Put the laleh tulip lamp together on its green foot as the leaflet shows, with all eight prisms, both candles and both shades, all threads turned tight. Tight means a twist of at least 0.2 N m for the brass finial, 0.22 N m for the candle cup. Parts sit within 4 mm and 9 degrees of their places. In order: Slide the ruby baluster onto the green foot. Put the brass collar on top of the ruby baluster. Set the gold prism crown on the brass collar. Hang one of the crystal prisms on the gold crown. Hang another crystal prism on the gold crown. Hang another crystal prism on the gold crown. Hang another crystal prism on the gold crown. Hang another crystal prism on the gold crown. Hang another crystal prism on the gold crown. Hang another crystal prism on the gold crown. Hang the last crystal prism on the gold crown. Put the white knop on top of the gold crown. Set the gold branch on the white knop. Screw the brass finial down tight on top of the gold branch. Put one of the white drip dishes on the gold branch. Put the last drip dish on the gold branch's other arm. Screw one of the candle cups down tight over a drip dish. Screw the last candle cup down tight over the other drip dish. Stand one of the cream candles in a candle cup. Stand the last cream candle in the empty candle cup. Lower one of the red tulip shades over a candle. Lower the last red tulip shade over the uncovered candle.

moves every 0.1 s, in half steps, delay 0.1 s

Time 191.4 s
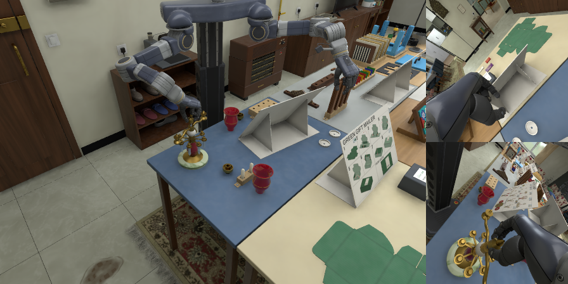C539 R476667506500600500582500557017t516530624i523562625m506563626r490543556l478542551e408628543 L638639520505600501454501589012t515472624i515434625m506457574r490460566l479461560e637606618

hold
Rt502526491m499485493
hold
R505504497
R507504495
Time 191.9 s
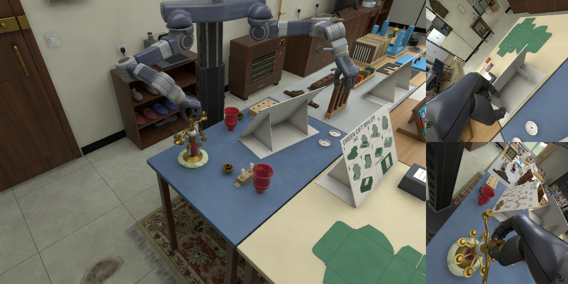C539 R476667506500600500582500557017t516530625i523562625m506563626r490543556l478542551e408627543 L638639520505600501454501589012t515472624i515434625m506457574r490460566l479461560e637606619

hold
hold
Rt501526490
hold
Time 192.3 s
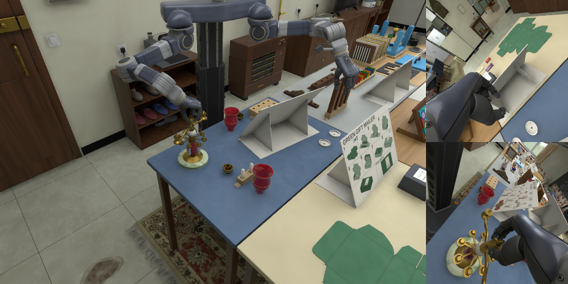C539 R476668506500600500582500557017t516530625i523562625m506563626r490543556l478542551e409628543 L638640520505600501454501589012t515472624i515434625m506457574r490460566l479461560e637606618

R502504500
R502506500
R500506500
R500506502
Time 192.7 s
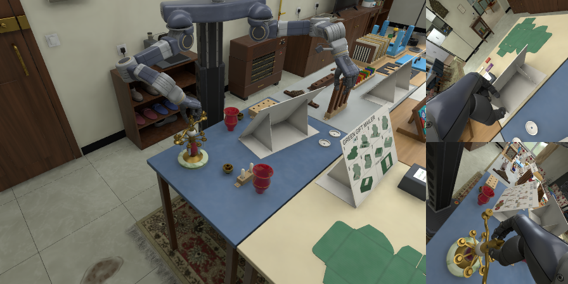C539 R476668506500600500582500557017t515530625i523562625m506563626r490543556l478542551e408628543 L638639520505600501454501589012t515472624i515434625m506457574r490460566l479461560e637606619

R502508502
R502510500
R502512498
R503512496
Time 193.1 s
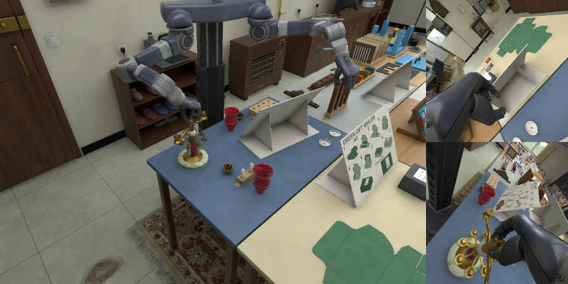C539 R476669506500600500582500557017t515530625i523562625m506563626r490543556l478542551e408629544 L638639520505600501454501589012t515472624i515434625m506457574r490460566l479461560e637606619

R502514498500500500500
R504514499
R504510499
hold
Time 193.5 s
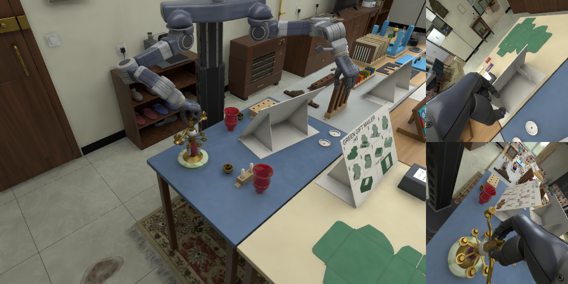C539 R475672506500600500582500557017t515530625i523562625m506563626r490543556l478542551e408630544 L638640520505600501454501589012t515472624i515434625m506457574r490460566l479461560e637606618

R504504499t500526490i499490497
hold
hold
R504504499500542500500e469504539
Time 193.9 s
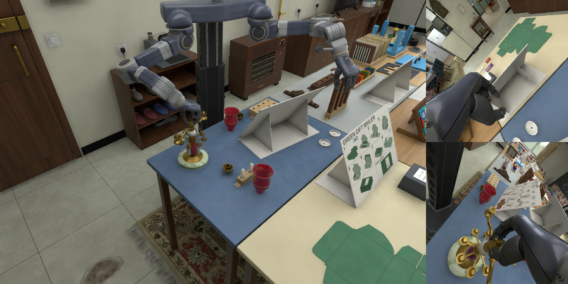C539 R475672506500600500582500557017t515530625i524562625m506563626r490543556l478542551e408630544 L638639520505600501454501589012t515472624i515434625m506457574r490460566l479461560e637606618

R504504501500586500500
R502504500500602500500e446510588
R502506498500602500500
R504506499500598500500
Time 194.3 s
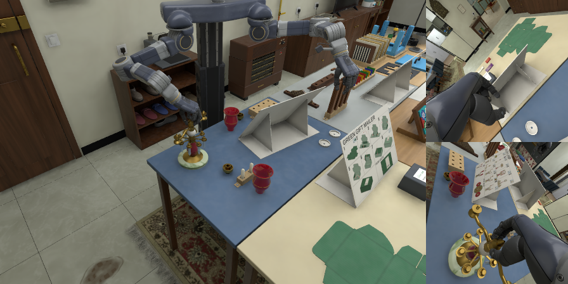C539 R476672506500600500600500500017t512530624i524561625m506564626r490543556l478542551e401632556 L638639520505600501454501589012t515472624i515434625m506457574r490460566l479461560e637606618

R504504499500594500500t504526491m500484493e469488561
R502504498500590500500e480494545
R502506498500586500500
R504506501500586500500t506526490
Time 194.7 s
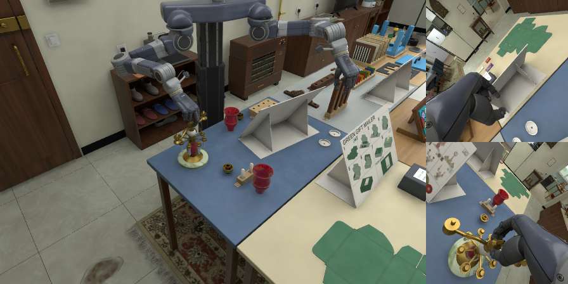C539 R476672506500600500576500435017t512530624i524561625m507564626r490543556l478542551e395632567 L638640520505600501454501589012t515472624i515434625m506457574r490460566l479461560e637606618

R504506501500588500500
R504506499502590500500
R504506499502594502500
R504506499502600502500
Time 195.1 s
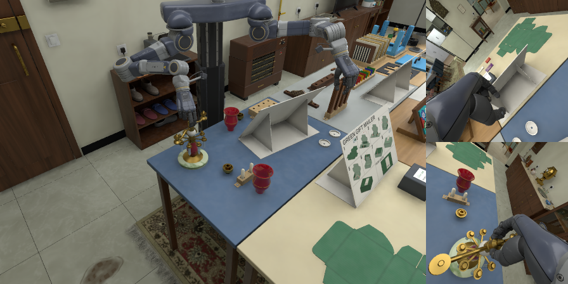C539 R476672506501600500519500402017t513531624i524561625m508564626r490543556l478542551e399636563 L638639520505600501454501589012t515472624i515434625m506457574r490460566l479461560e637606618

R504506499502602502500e572514405
R504506501502600502500t506525491m498483492e573474401
R504506501502596502500e562426403
R504506501504592503500e552382412
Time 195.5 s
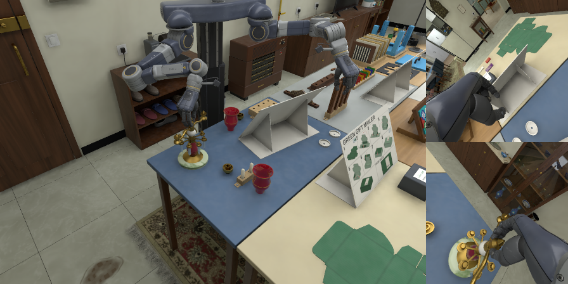C539 R476672506501600499447500415017t514531624i524562625m507564626r490543556l478542551e414638542 L638640519505600501454501589012t515472624i515434625m506457574r490460566l479461560e637606618

R504506501504594503500e558366427
R504504501504596501500e558384449
R504504501502566500500e535434476
R504504501502526500500
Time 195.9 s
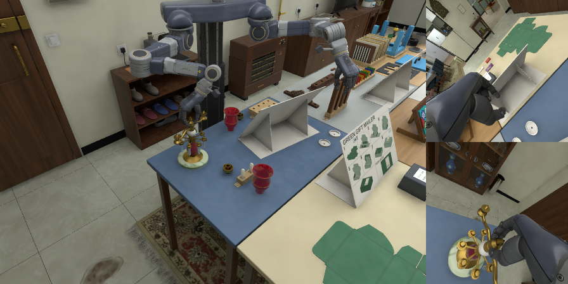C539 R476672506501600499407500463017t516531624i524562625m507564625r490543556l478542551e428614526 L638640520505600501454501589012t515472624i515434625m506457574r490460566l479461560e637606618

hold
R504504501502500500500
R502502498500500500500
hold
hold
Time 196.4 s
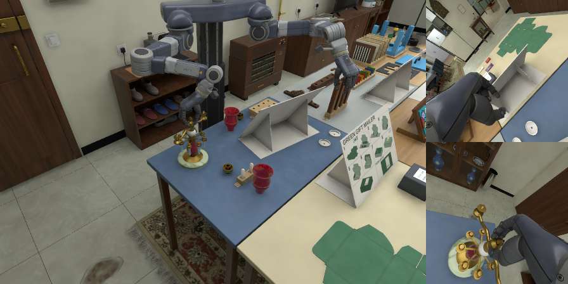C539 R476672506500600499404500474017t516531624i524562625m507563625r490543556l478542551e430612525 L638639520505600501454501589012t515472624i515434625m506457574r490460566l479461560e637606619

hold
Rm499485494
R504504501t501512497i499495499m499493498e495486503
R506504501502498500500t500499500i500501500m500501500e500480502
Rt500498500i500502500m500501500e495474503
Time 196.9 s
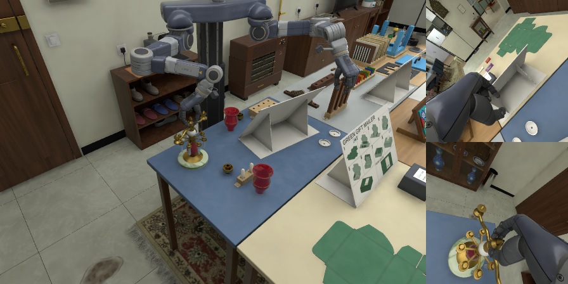C539 R476672506501600499404500474018t516530624i524562625m507564626r490543556l478542551e430611525 L638639520505600501454501589012t515472624i515434625m506457574r490460566l479461560e637606618

R504506499502492500500t500497500i500502500m500502500e493466505
R504504499500456500500t500496500i500503500m500503500e487418516
R504504499500416500500t500492500i500508500m500508499r500498502l500499502e466402532
R502502500502398500500t499494500i499508500m500507499r500499504l500499503e430448550
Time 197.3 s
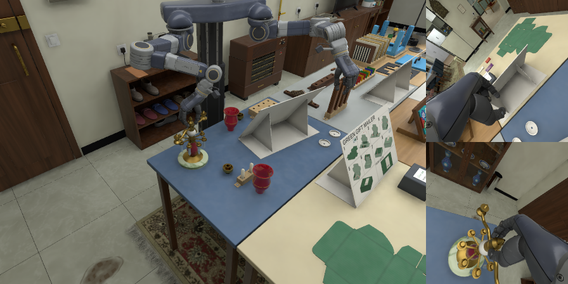C539 R476672506500600500409500459024t516527625i524566625m507567626r490543556l478542551e430602525 L638639519505600501454501589012t515472624i515434625m506457574r490460566l479461560e637606618

R500502500500394500500i499505500m500504500r500497504l501498505e404494568
R500502498498394500500r500499506l500499503e393500586
R502502498500396500500r500500504e390506602
R502502498500398500500m500499500r500500504l500500502
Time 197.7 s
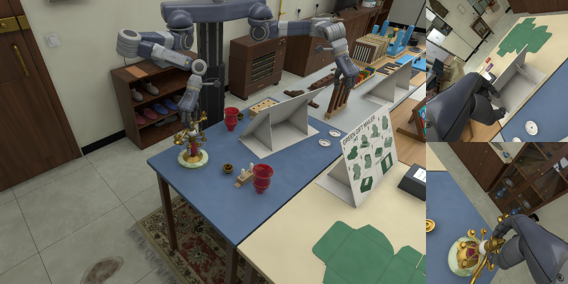C539 R476672506500600500465500406037t515521625i524573625m507573626r490540561l478540556e414597537 L638639520505600501454501589012t515472624i515434625m506457574r490460566l479461560e637606618

R503500496498402498500e430468609
R503500496498418498500r500500502
R503500496498436498500r500500502l500500501e472480564
R503502494498444498500l500500501e477494549
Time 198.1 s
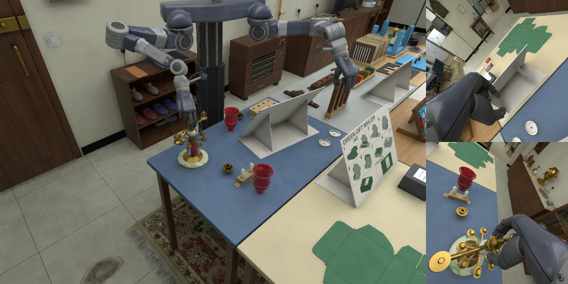C539 R476672507499600501536501407036t515521625i524573625m507572626r490540565l478540557e400593555 L638639520505600501454501589012t515472624i515434625m506457574r490460566l479461560e637606618

R503502494500448498500e483494536
R501504496500448500500
R503504496498446500500l501499501
R504502499498446500500
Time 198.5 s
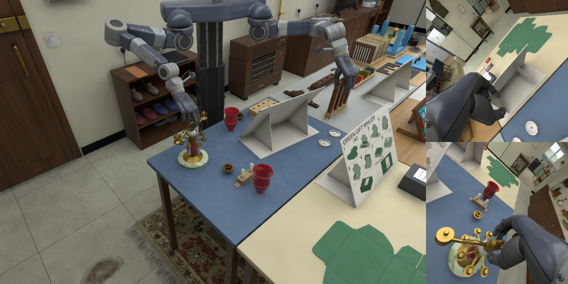C539 R476672506500600501567501425036t515521625i524573625m507572626r490540566l478540558e397593561 L638640520505600501454501589012t515472624i515434625m506457574r490460566l479461560e637606618

R504502501500442500500
R504504499500430500500
R504504499500416500500
R504502499500406500500e522548455
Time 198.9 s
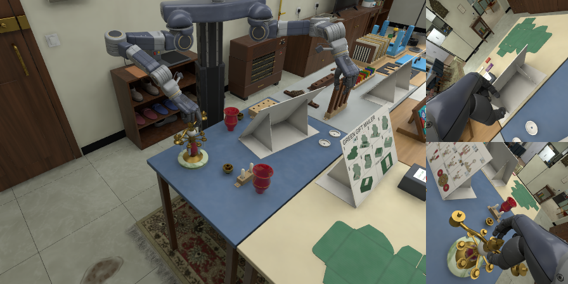C539 R476672506500600500595500468036t515521625i524573625m507572626r490540566l479539559e395607561 L638639520505600501454501589012t515472624i515434625m506457574r490460566l479461560e637606618

R504502499500400502500
R504502499500396502500e550512426
R502504498502394502500
R502504498500394502500e566490425
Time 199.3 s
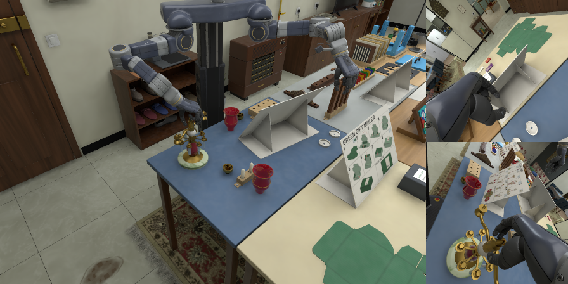C539 R476672506501600499591500540036t515521625i524573625m507572626r490540566l479539559e403616547 L638639520505600501454501589012t515472624i515434625m506457574r490460566l479461560e637606618

R502504498500394502500
R500502498499394504500e572476438
R502502498499394504500e570446448 Le499488496
R503502496500426502500e548440468
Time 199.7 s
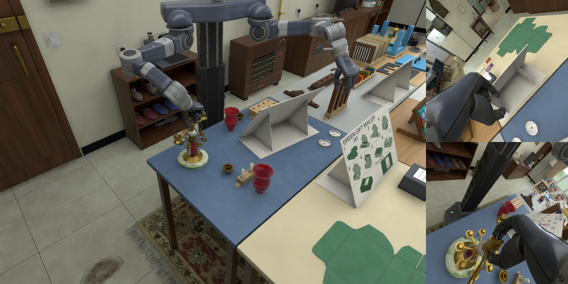C539 R476672506502600500543499590036t515521625i524573625m507572626r490540566l479539559e419615532 L638640520505600501454501589012t515472624i515434625m506457574r490460566l479461560e637606619

R503502496500470502500
hold
hold
hold
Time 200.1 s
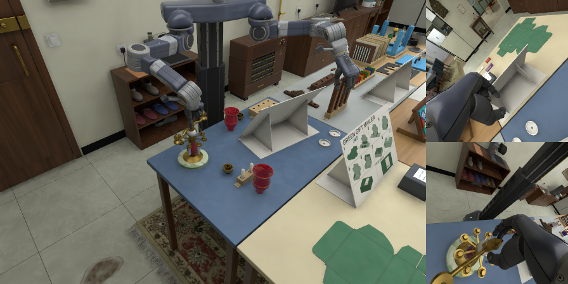C539 R476672506501600500501500600036t515521625i524573625m507572626r490540566l479539559e426608527 L638640520505600501454501589012t515472624i515434625m506457574r490460566l479461560e637606619

hold
hold
Re491512504
Re487526506
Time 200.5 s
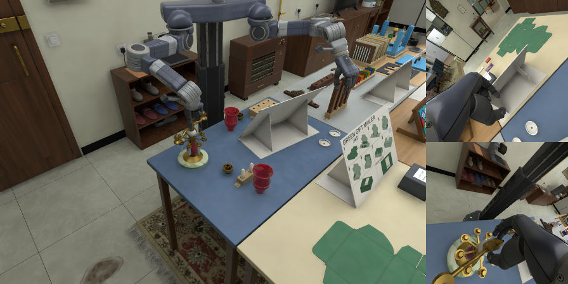C539 R476672506500600500501500600036t515521625i524573625m507572626r490540566l479539559e426608527 L638639520505600501454501589012t515472624i515434625m506457574r490460566l479461560e637606619

Rt500505500i500496500m500495500e488528508
Rt500513500i500488500m500487500e491522506
R500502500i500488500m500487500
Rt500511500i500489500m500494500
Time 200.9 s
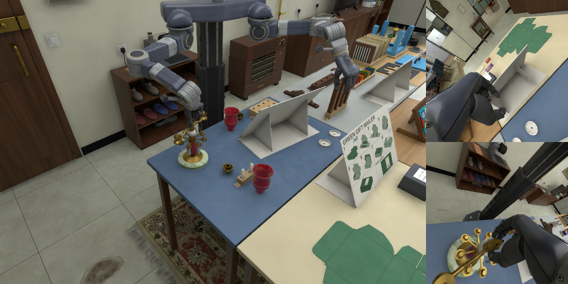C539 R476672506500600500501500600022t515528625i524566626m507565626r490540566l479539559e425615527 L638640520505600501454501589012t515472624i515434625m506457574r490460566l479461560e637605619

R502502498500508500500t500503499i500499500m500497499
R502504498500546500500t501513496i499496498m499493496r500500498l500500499
R502504498500586500500t502521492i498491496m499488494r500500497l500500497
R502504498500602500500m499490496l501500497e427514558
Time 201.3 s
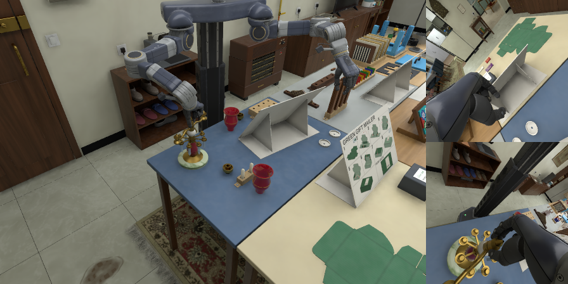C539 R476672506500600500525500597019t514529625i524563626m506562626r490540566l479539559e422616529 L638640520505600501454501589012t515472624i515434625m506457574r490460566l479461560e637606619

R502502500500604500500t503520493m500490496r500500497
R502502500500604500500t504522492i498489496m500489495r500500497l501501498e425508578
R502502498500604500500t505525491i498488496m500487494l500500498e428498585
R502502498500606500500t505526490r500500497l500500498
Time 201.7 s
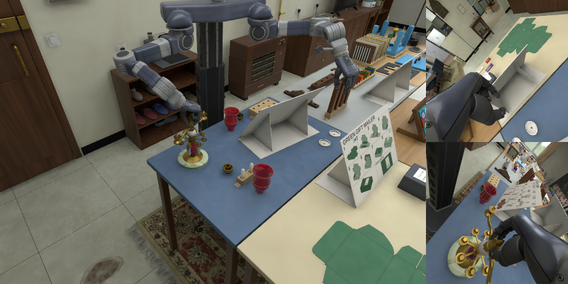C539 R476672506500600500587500549018t514530624i524562625m506562626r490540562l479540555e407620543 L638639520505600501454501589012t515472624i515434625m506457574r490460566l479461560e637606619

R502502500500606500500r500500497l500500498e444484587
R502502500500600500500l500501498
R502502500500592500500m499486494r500501497l500501498e467448561
R502502500500582500500
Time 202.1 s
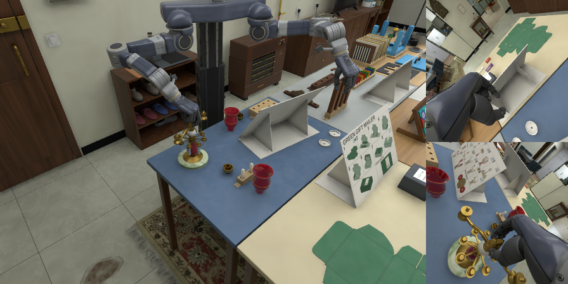C539 R476672506500600500597500474017t514530624i525563625m507563626r490540559l479540553e396618559 L638639520505600501454501589012t515472624i515434625m506457574r490460566l479461560e637606619

R504502501500568502500
R504502501500560502500t504525491i497487496r499501499l500501499e500428510
R504502501500558502500e506434501
R504502501500558502500
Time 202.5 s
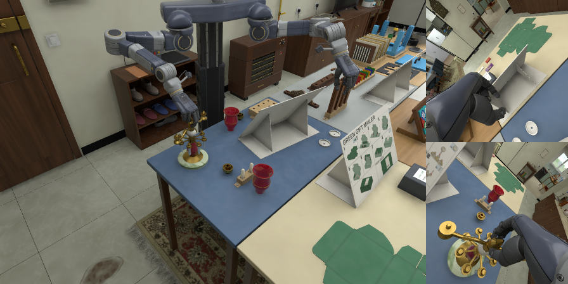C539 R476672506500600500571500429017t515531624i525563626m506563626r490541557l478541551e394604563 L638639520505600501454501589012t515472624i515434625m506457574r490460566l479461560e637606618

R504502501500560502500i497487495r500501499
R504502501500562500500
R504504501500574502500
R504502499502590502500e539522428
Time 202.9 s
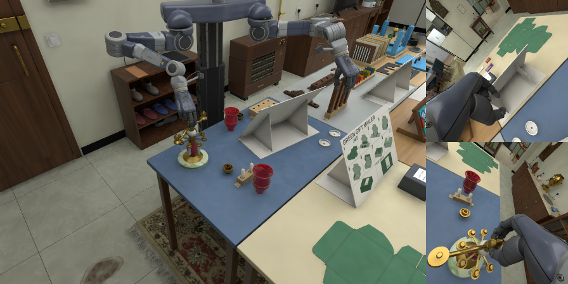C539 R476672506501600500531500405017t515531624i524563625m506563626r490542556l478542551e395605560 L638639520505600501454501589012t515472624i515434625m506457574r490460566l479461560e637606618

R504502499502600502500
R504502499500604502500e576526406
R504502499502604502500e587510412
R504504499502604502500e591466423 Le499490496
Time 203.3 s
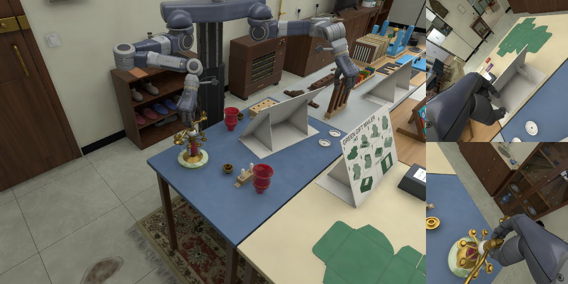C539 R476672506502600500457501410018t515530624i524563625m506563626r490542556l478542551e408612540 L638639520505600501454501589012t515472624i515434625m506457574r490460566l479461560e637606618

R504504499501606504500e589432437
R502502498503606505500e583420456
R502502498502578502500e555436479
R502500498500534500500
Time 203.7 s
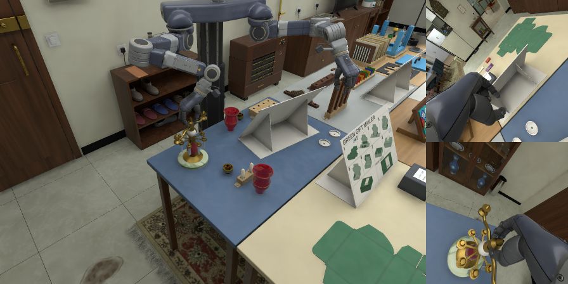C539 R476672506501600500409500459018t515530624i524563625m506562626r490542556l478542551e429602525 L638640520505600501454501589012t515472624i515434625m506457574r490460566l479461560e637606618

hold
Rt504521493i498488496m500488495r500501499
Rt503518494i498490497m500490496
R504502499
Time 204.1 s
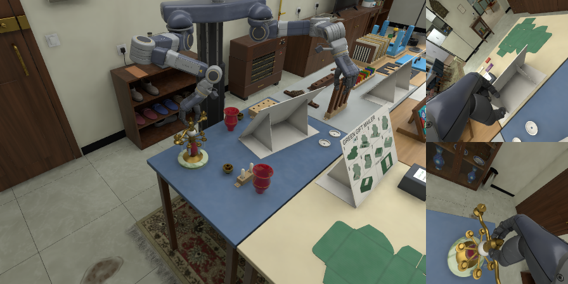C539 R476672506501600500404501473018t516530624i524563625m507562626r490543556l478542551e432599525 L638639520505600501454501589012t515472624i515434625m506457574r490460566l479461560e637606619

Rt502513496i498493498m499493497
Rt500504499i500498499m500498499e497482506
Rt500499500i500501500m500501500
Rt500498500i500502500m500502500e495474507
R502502498500490500500t500497500i500503500m500503500e496470509
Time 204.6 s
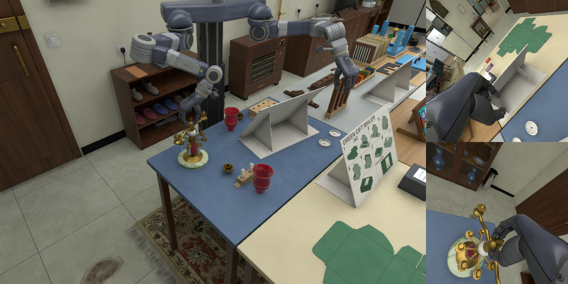C539 R476672506500600500404500473019t515529624i524564625m506563626r490543556l478542551e433598524 L638639520505600501454501589012t515472624i515434625m506457574r490460566l479461560e637606619

R502502498500450500500t500496500i500504500m500505500r500499501e474464522
R502502498500412500500t500493500i500508500m500510500r500497503l501498503e441482536
R502502500500398500500t500495500i500506500m500508499r500498506l500498505e412508551
R502504500500396500500i500503500m500504500r500499504l500499504e392526568
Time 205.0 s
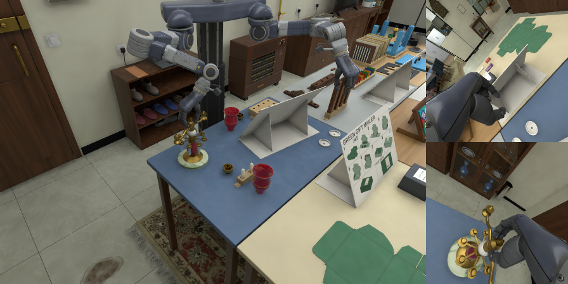C539 R476672506500600500419500441030t515524624i524569625m506569626r490542557l478541552e428594528 L638640520505600501454501589012t515472624i515434625m506457574r490460566l479461560e637606619

R502502498500394500500r500500503l500500502
R503502496498398500500m500499500r500501504l500500502
R504502499498408500500
R504502499500416500500
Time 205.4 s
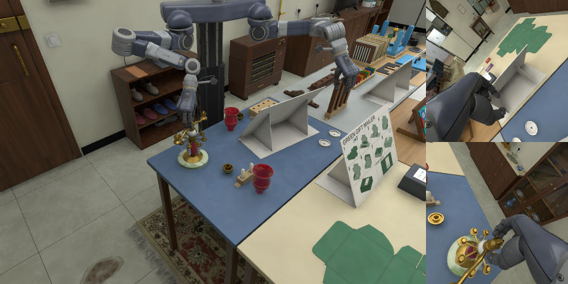C539 R475672506500600501485501401037t515521624i524572625m506573626r490541562l478540556e408596543 L638639520505600501454501589012t515472624i515434625m506457574r490460566l479461560e637606618

R504502499500426498500r500500502l501500502e453480583
R503502496500438498500e464486567
R503504496500444498500r500499501e474490552
R501504496498446498500r500499501l500500501e484486542
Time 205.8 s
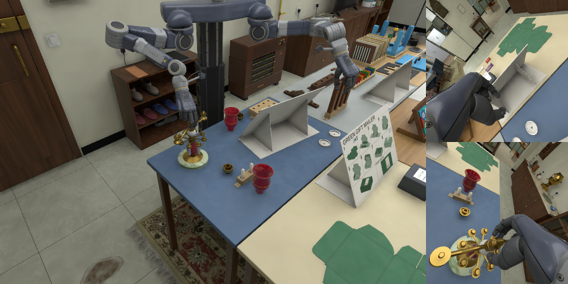C539 R476672506499600501541501409037t515521624i524572625m506573625r490541565l479539558e398594557 L638639520505600501454501589012t515472624i515434625m506457574r490460566l479461560e637606618

R503502496498448500500e488490530
R503502496500448500500
R505504497500446500500
R504504499500444500500
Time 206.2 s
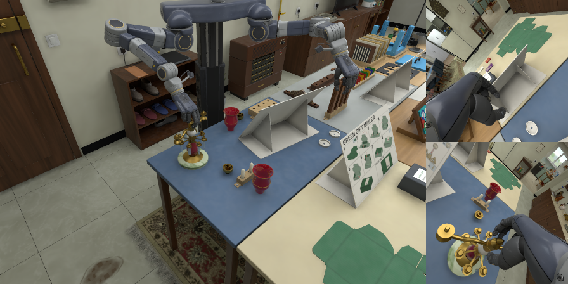C539 R476672506500600500574500432037t515521624i524572625m506573625r490540566l479539559e396594561 L638640520505600501454501589012t515472624i515434625m506457574r490460566l479461560e637606618

R504504501500436500500
R504502501500422500500e498576487
R504502499500412500500e514556466
R504504499500402500500
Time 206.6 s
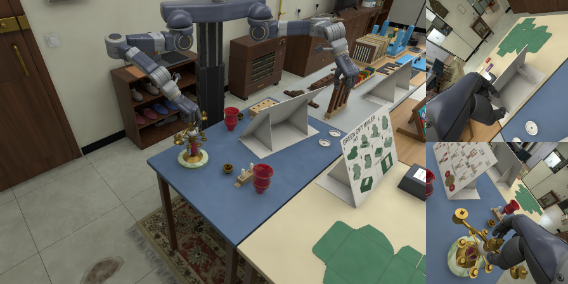C539 R476672506500600500597500476037t515521624i524572625m506573625r490540566l479539559e395610560 L638639520505600501454501589012t515472624i515434625m506457574r490460566l479461560e637606618

R504504499500396500500e545522429
R504502499500394502500
R502504498500394502500e562494424
R502504498500394502500
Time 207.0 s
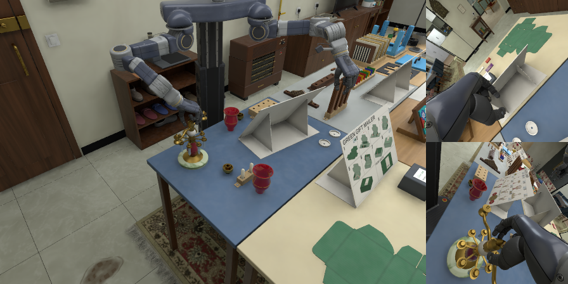C539 R476672506501600500587500550037t515521624i524572625m506573625r490540566l479539559e405616545 L638639519505600501454501589012t515472624i515434625m506457574r490460566l479461560e637605618

R502502498500394502500e571478434
R502504498499394504500e571462442
R503502496499408504500e563444456
R503502496500448502500
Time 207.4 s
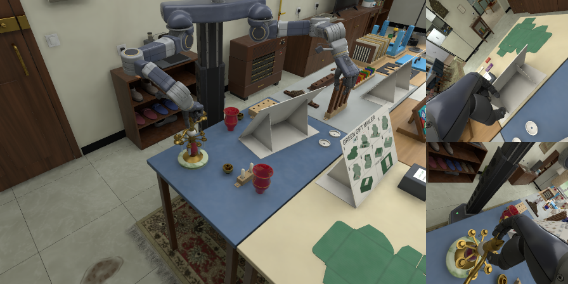C539 R476672506501600500524499597037t515521624i524572625m506573625r490540566l479539559e421613530 L638640520505600501454501589012t515472624i515434625m506457574r490460566l479461560e637606619

R500502498500484502500
hold
hold
hold
